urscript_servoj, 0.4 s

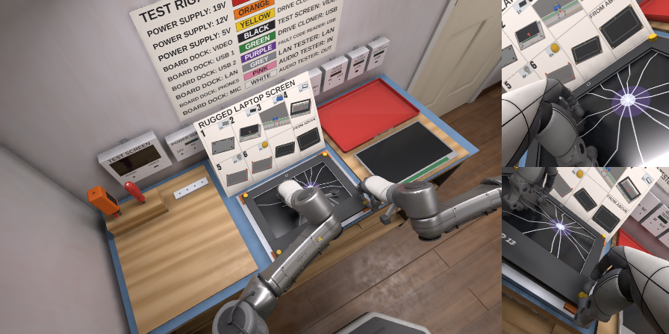R joints 43 47 -65 130 22 -91 82, 554 -136 836, 0 -1 -100, 100 0 0, 1, tips 17 37 122, 19 61 123, 7 48 68, -12 47 60. L joints 54 33 -65 103 26 -83 79, 678 65 830, 1 -1 -100, -100 -5 -1, 34, tips 14 -16 125, 16 -85 126, 6 -47 80, -11 -44 71. Torso joints 679. Base. Camera 335 300 1726, 51 -17 -85, -46 -88 -10
servoj([0.7591, 0.8248, -1.1310, 2.2628, 0.3808, -1.5813, 1.4350]) # right
rq_move(252) # right
set_thumb([0.017, 0.037, 0.122]) # right
set_index([0.019, 0.061, 0.123]) # right
set_middle([0.007, 0.048, 0.068]) # right
set_ring([-0.012, 0.047, 0.060]) # right
servoj([0.9456, 0.5845, -1.1389, 1.8013, 0.4465, -1.4558, 1.3846]) # left
rq_move(171) # left
set_thumb([0.014, -0.016, 0.125]) # left
set_index([0.016, -0.085, 0.126]) # left
set_middle([0.006, -0.047, 0.080]) # left
set_ring([-0.011, -0.044, 0.071]) # left
set_torso([0.679])
set_base([0.000, 0.000, 0.0000])

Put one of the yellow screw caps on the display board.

servoj([0.7646, 0.8245, -1.1267, 2.2640, 0.3886, -1.5860, 1.4341]) # right
rq_move(255) # right
set_thumb([0.021, 0.069, 0.104]) # right
set_index([0.026, 0.031, 0.101]) # right
servoj([0.9348, 0.5822, -1.1500, 1.7967, 0.4238, -1.4463, 1.3924]) # left
rq_move(160) # left
set_thumb([0.013, -0.011, 0.127]) # left
set_index([0.016, -0.085, 0.127]) # left
set_ring([-0.011, -0.044, 0.072]) # left
